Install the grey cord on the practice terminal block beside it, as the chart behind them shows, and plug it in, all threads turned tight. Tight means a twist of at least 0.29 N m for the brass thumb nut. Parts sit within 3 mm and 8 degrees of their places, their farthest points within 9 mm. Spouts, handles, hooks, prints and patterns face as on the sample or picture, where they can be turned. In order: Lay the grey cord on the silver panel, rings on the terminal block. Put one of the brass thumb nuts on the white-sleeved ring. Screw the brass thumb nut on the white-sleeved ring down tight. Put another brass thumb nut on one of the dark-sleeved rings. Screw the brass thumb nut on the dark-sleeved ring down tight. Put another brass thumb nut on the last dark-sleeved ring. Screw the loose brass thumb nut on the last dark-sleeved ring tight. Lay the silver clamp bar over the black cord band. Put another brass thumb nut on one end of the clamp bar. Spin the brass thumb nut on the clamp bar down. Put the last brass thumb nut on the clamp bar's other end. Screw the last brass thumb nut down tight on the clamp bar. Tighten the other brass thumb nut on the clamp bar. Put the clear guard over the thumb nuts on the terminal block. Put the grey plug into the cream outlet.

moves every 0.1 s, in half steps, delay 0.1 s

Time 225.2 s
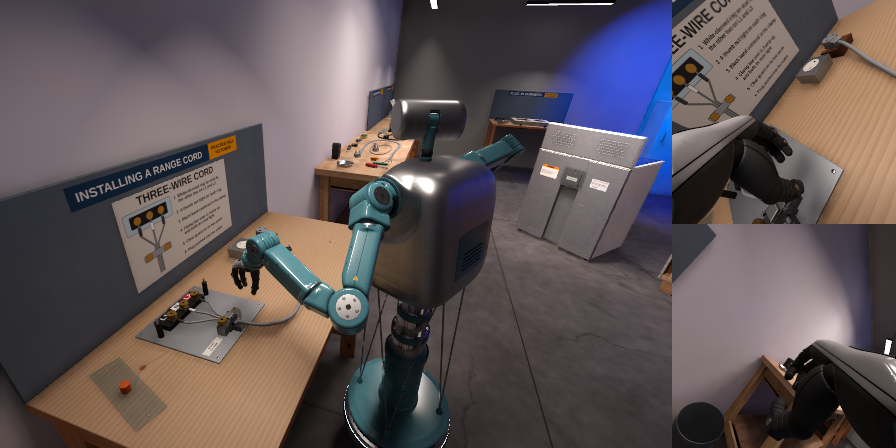C527 R610649637456577547460437567018t517523606i517570608m506544575e678572576 L438657452500600500578500437036t515479625i524428626m506428625e511628394

L517500608502534499500
L519498617502534499500
L526498626502534499500e408472533
L536500638502536499500e399468546
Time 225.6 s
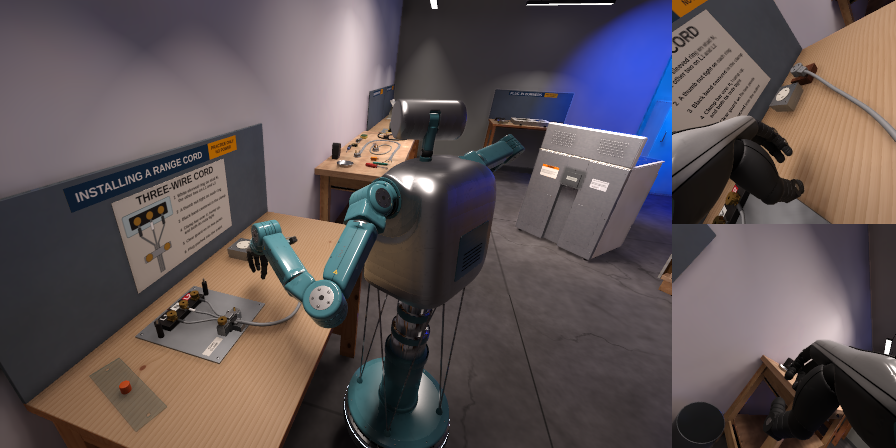C527 R610649637456577547460437567018t517523606i517570608m506544575e678572576 L442657474500600500560500420036t515479624i524428626m506428625e496626398

L548500638502534499500e401474562
L556498629502530501500e423502579
L565498623502528501500e452546599
L585498629502530499500e471574623
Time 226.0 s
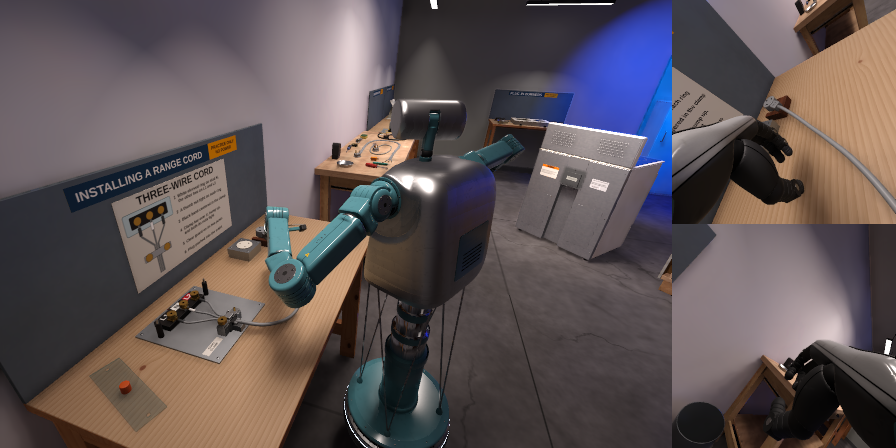C527 R610649637456577547460437567018t517523606i517570608m506544575e678572576 L452657502500600499539499408036t515479624i524428626m506428625e477622410

L605498634502532499500e484576640
L620498626502534499500e498562638
L627498609502534499500e512550628
L631498587502534499500
